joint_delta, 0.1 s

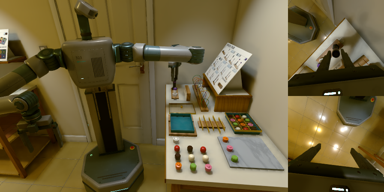R joints 61 50 -68 128 -105 100 -107, 465 -236 78, 0 0 -100, 0 100 0, 128. L joints 83 65 102 120 -84 -87 -150, -116 641 113, -1 0 -100, -58 81 1, 42. Torso joints 726. Base. Camera 1152 160 635, -88 14 -45, 18 98 -6

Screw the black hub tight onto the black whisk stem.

L516501491498494510812500 B500500500
